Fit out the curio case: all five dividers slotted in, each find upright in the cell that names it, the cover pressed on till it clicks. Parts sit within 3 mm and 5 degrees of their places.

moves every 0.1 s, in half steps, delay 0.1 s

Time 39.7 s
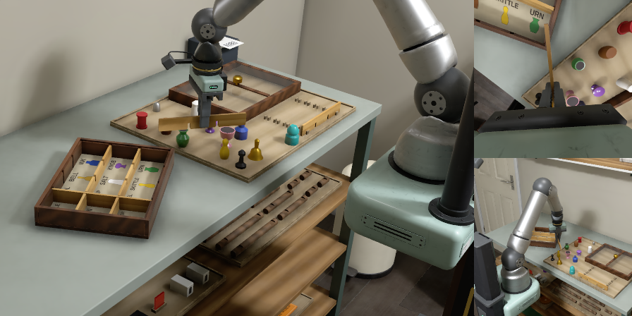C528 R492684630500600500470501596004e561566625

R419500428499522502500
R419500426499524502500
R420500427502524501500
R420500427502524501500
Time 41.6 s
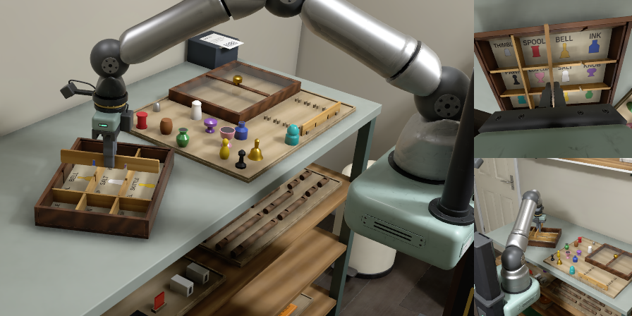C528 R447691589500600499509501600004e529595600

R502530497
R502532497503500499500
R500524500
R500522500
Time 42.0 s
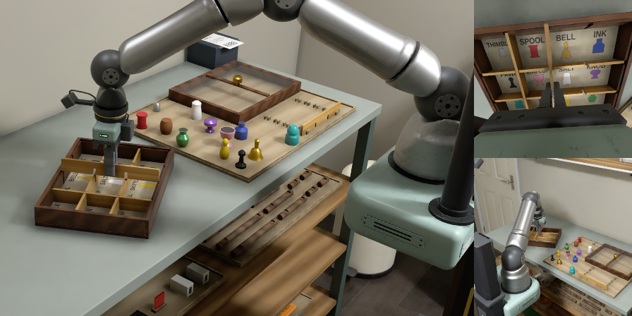C528 R448696589500600501509499600004e528597599

R500522500e495512509
R500522500
R500522500
R501522498
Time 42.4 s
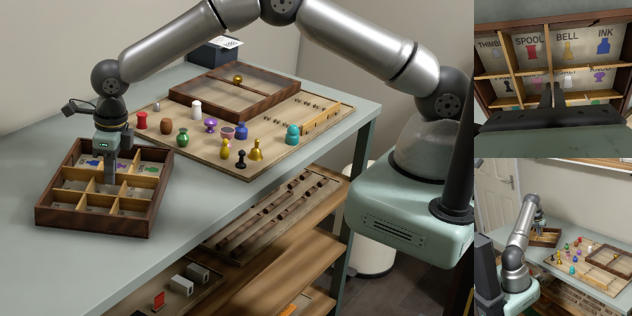C528 R448701589500600501509499600004e527599600

R500518500
R500510500
hold
hold
R500502500500500500514
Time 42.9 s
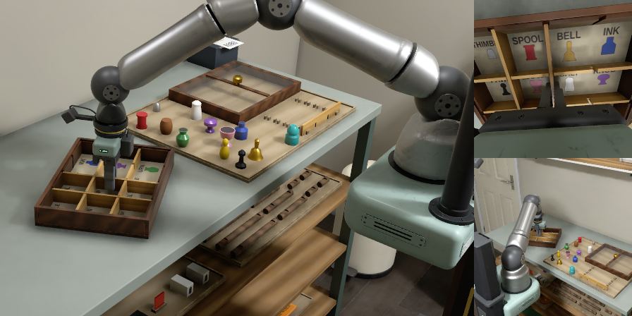C528 R448704589500600501509499600004e526601600

hold
R500502500
hold
R500488500
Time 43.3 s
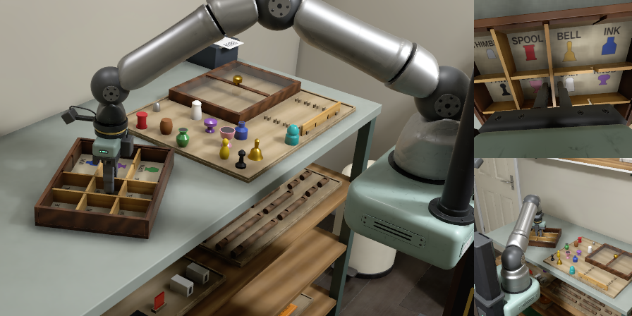C528 R448704589500600501509499600018e526601600

R500466500
R509444508500498500500
R528430524500496500500
R549438543500492500500
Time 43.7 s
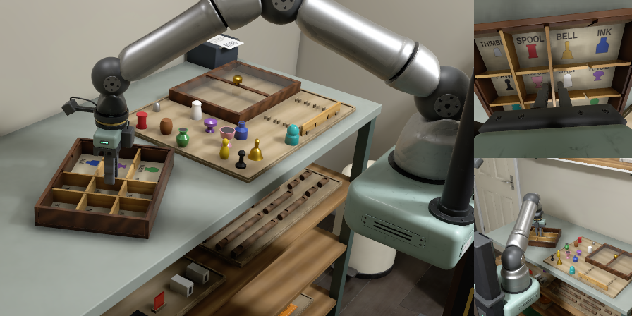C528 R449698589500600501509499600018e528597600

R568462557500484500500
R579484566500480500500
R583494568498480499500
R583498568498478499500
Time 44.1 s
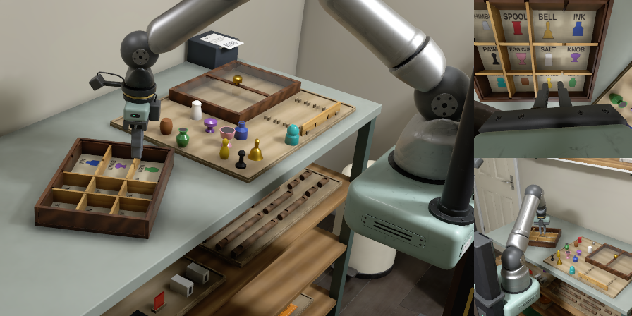C528 R462688601499600501498499600018e539581608

R582500570501478498500
R583500571501478498500
R582500570498478499500
R582500570498478499500
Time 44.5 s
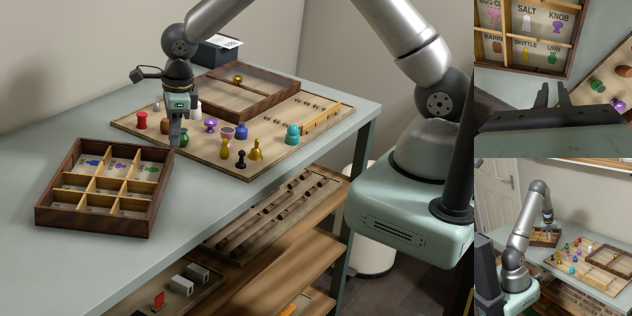C528 R481688617499600501481499598018e551571617

R583500568501478498500
R583500568501480498500
R583500571500480500500
R583500571500478500500
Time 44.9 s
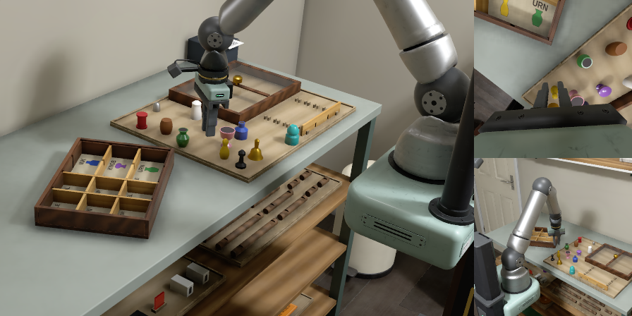C528 R499688632499600501465499594018e563565625

R583500568500478500500
R583500568501478498500
R583500571499478497500
R583500568498478499500
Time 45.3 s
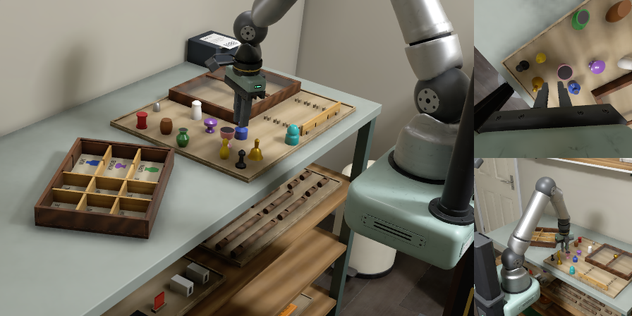C528 R518688648499600501450499586018e575561632

R583500568500480500500
R583500571500480500500
R582500570500478500500
R582500570501478498500
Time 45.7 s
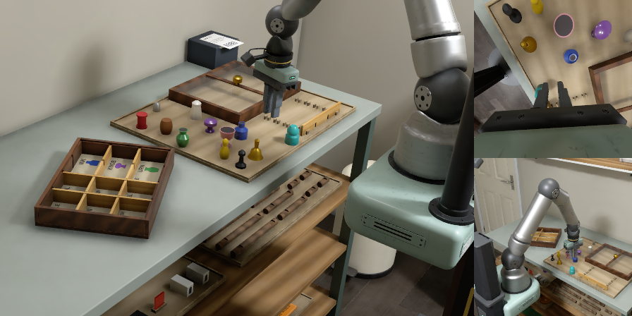C528 R537688663499600500436500577018e588559638

R583500568501478498500
R583502568500478500500e561506527
R582504570500480500500
R576510564500482500500
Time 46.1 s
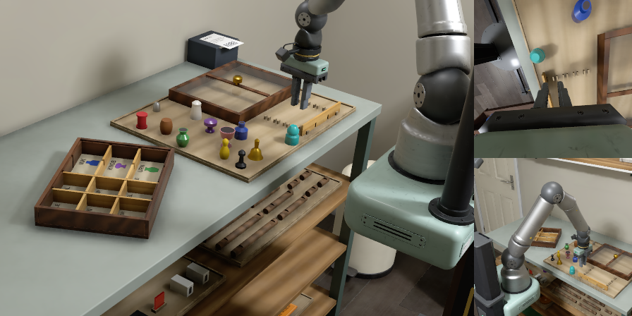C528 R555688678500600500424500565018e601559644

R564520553501488498500
R546526537501494498500
R523526521
R509520508
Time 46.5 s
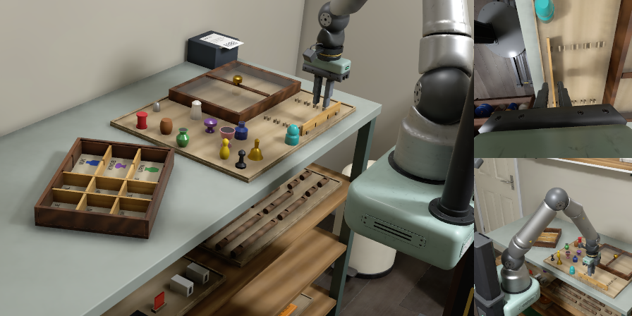C528 R569692690500600500418500557018e609563650

R502510504
hold
hold
hold
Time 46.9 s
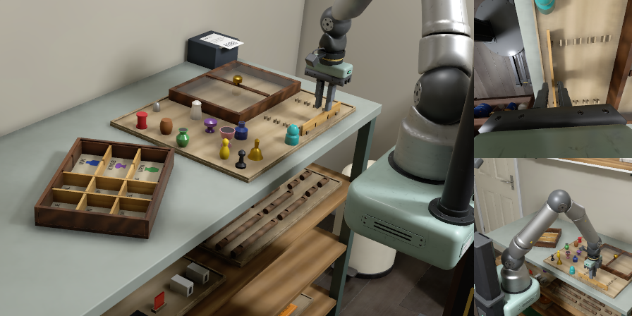C528 R570695691500600500418500557018e609564652

R501512498
R500526500
R500534500
R500536500
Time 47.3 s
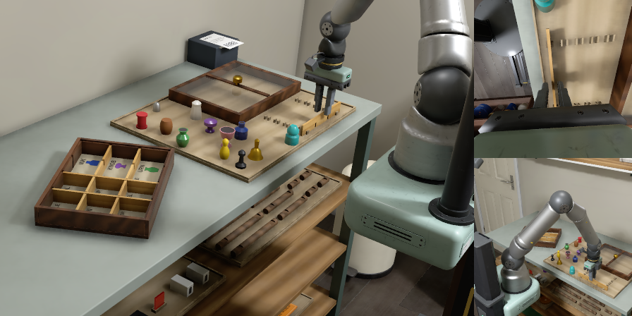C528 R570699691500600500418500557018e608566654

R498530499
R500520500
hold
hold
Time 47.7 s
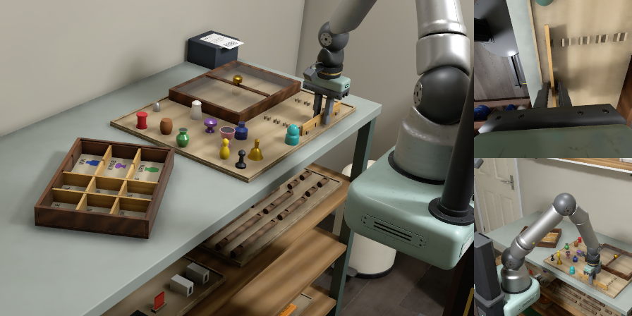C528 R571704691500600500418500557018e605569658

hold
R500500500500500500482
hold
hold
hold
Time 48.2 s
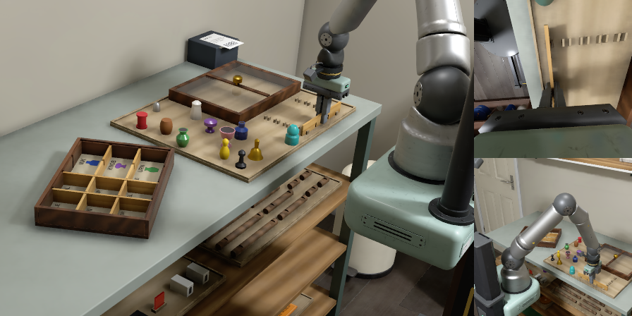C528 R570704691500600500418500557004e605569658

R500488500
R500466500
R493440496
R484418488
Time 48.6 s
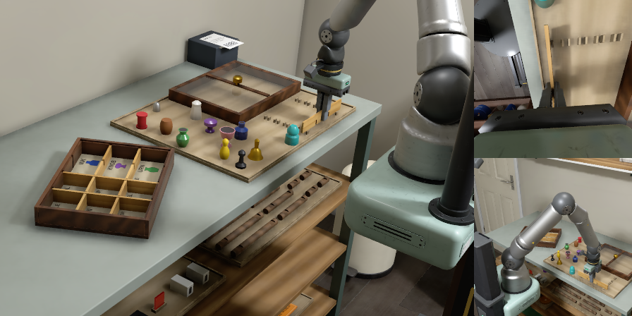C528 R570701691500600500418500557004e607567655

R463422473500502500500
R436448455500506500500
R416474442500512500500
R409490438498520499500
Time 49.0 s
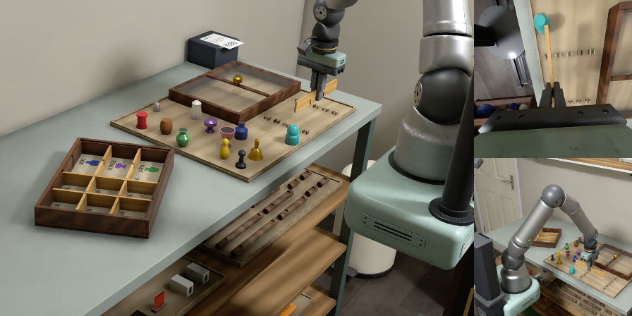C528 R562686685500600501419500559004e606559644

R410498436497524501500
R409500438499526502500
R410500436502526501500
R410500436500526500500
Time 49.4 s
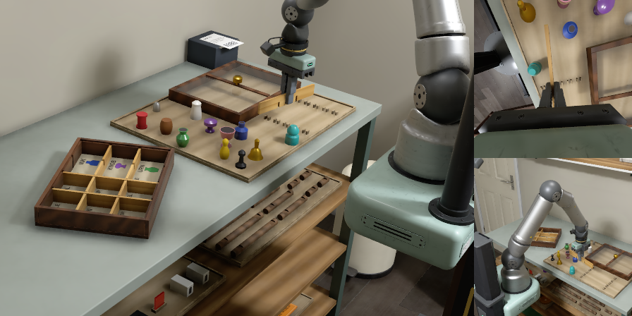C528 R542684671500600500431500572004e594558640

R410500436500526500500
R410500436500526500500
R410500436499524502500
R410500436499524502500
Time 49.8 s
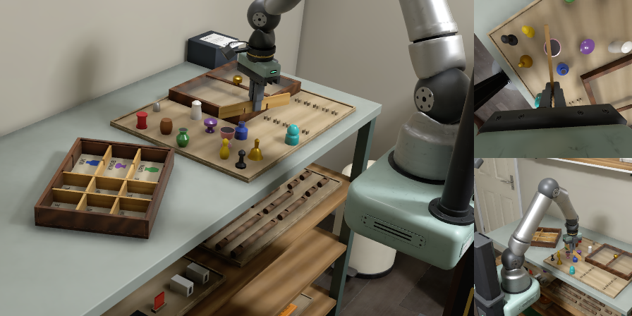C528 R522684657500600500447500585004e580560635

R410500436500526500500
R410500436500526500500
R410500436500526500500
R410500436502524501500e442528477
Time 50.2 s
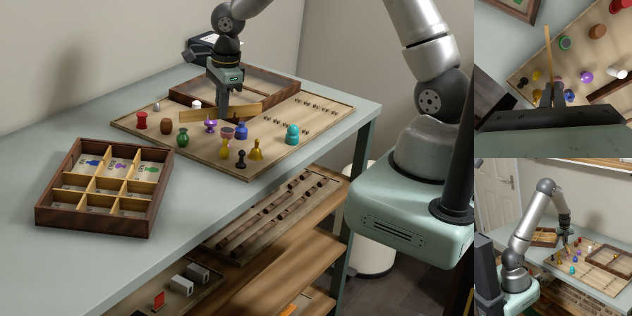C528 R501684643500600500464500593004e567565630

R410500436502524501500
R410500436499526502500
R410500436499526502500
R411500439500526500500
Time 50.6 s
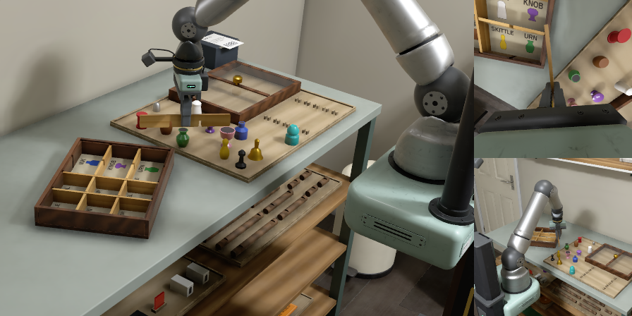C528 R484684631500600500481500598004e553572624

R410502436500526500500
R410504436501524503500
R417510441501520503500
R429518451500512500500
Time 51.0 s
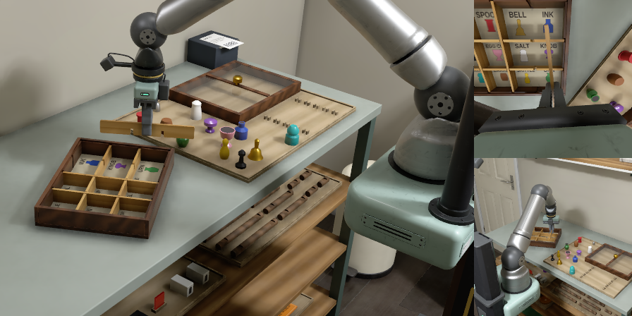C528 R463684617501600500501500600004e540582615

R449524465500506500500
R472526481
R489520491
hold
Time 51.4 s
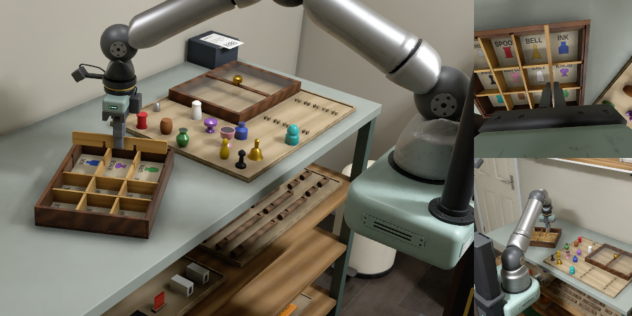C528 R449689607500600500509500600004e531593610

hold
R500500500
hold
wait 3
R500516500
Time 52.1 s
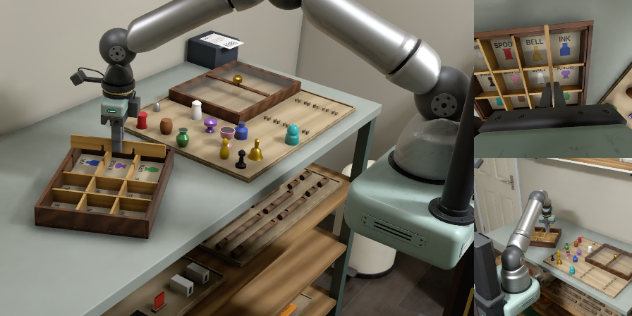C528 R449691606500600500509500600004e531594610

R500530500
R500532500
R500524500
R500522500
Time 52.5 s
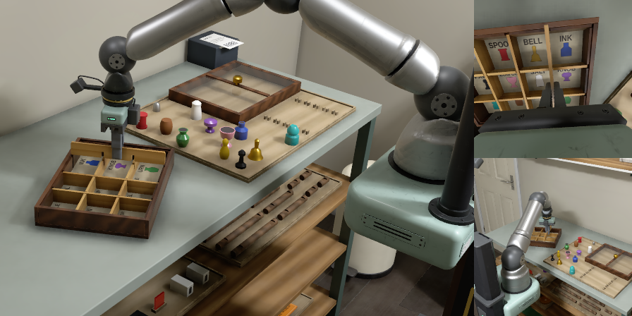C528 R449696606500600500509500600004e530596610

R500524500
R500522500
R499520502
R500520500
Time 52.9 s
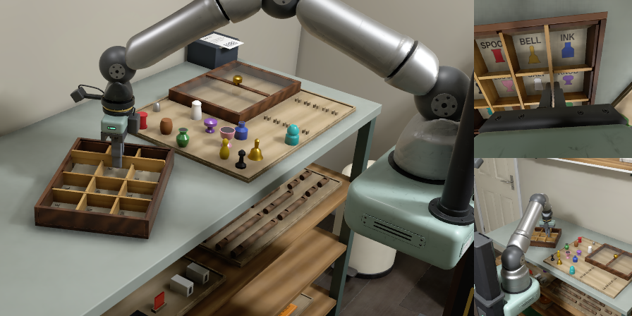C528 R449701606500600500509500600004e528599610

R500520500
hold
R500502500
hold
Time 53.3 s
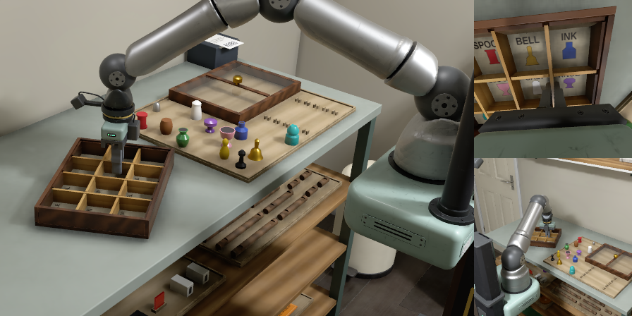C528 R449704607500600500509500600004e527601610

hold
R500502500500500500540
R500502500500500500540
R500502500500500500535
hold
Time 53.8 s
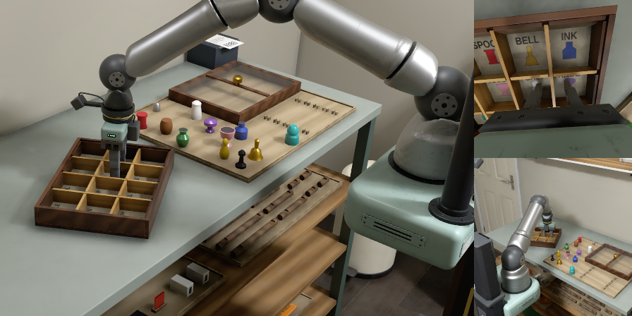C528 R449704607500600500509500600044e527601610

hold
hold
hold
hold
R500488500
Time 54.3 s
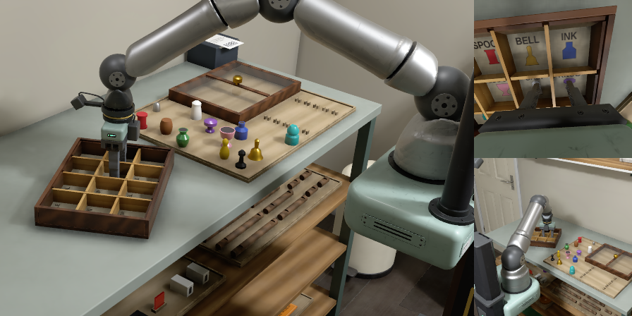C528 R449704607500600500509500600054e527601610

R500468500
R509448508
R525432520500498500500
R547436535
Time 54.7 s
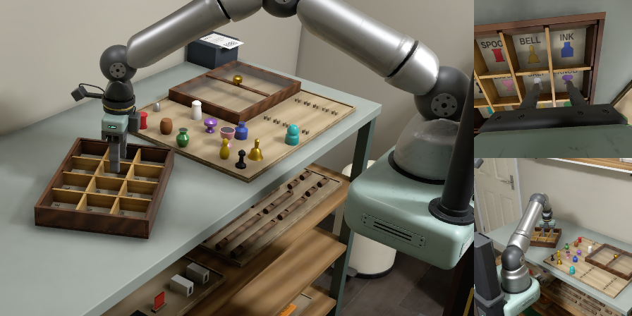C528 R450698607500600500509500600054e530597610

R568460550500496500500
R581484560
R584494562498496499500
R585498560499496497500
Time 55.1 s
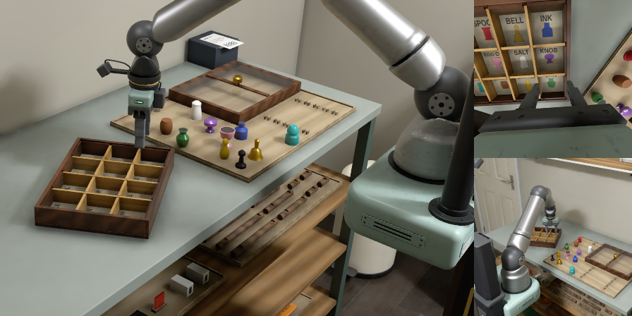C528 R464688617499600500507500600054e541582616

R584500562501496498500
R584500562500494500500e555464537
R584500562
R584500562501496498500
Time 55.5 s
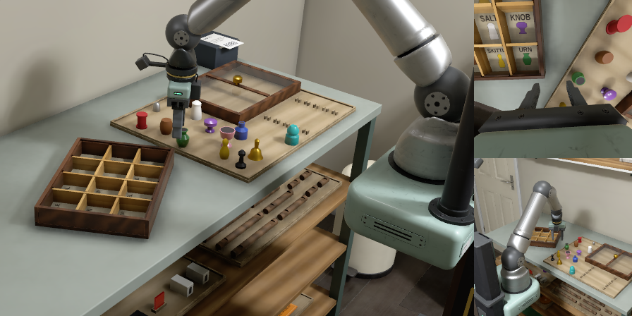C528 R482688631499600500503500600054e552572624

R582500561501494498500
R577504558
R566508549498498499500
R548512536
